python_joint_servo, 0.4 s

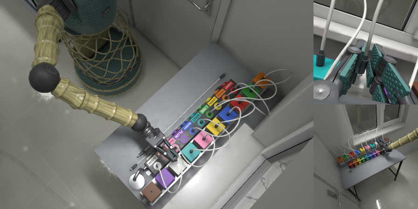R joints 124 35 22 97 -14 55 151, 998 -356 209, 100 -5 2, -5 -100 0, 14. Torso joints 563. Base. Camera 1115 -548 1630, -23 22 -95, 74 67 -2
arm.servo_j([2.171, 0.602, 0.378, 1.699, -0.251, 0.961, 2.628])
arm.gripper.move(0.014)
torso.move(0.563)
base.move(0.000, 0.000, 0.000)

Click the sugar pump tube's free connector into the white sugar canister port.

arm.servo_j([2.141, 0.580, 0.393, 1.628, -0.242, 0.924, 2.643])
arm.gripper.move(0.000)
base.move(0.000, 0.000, 0.001)
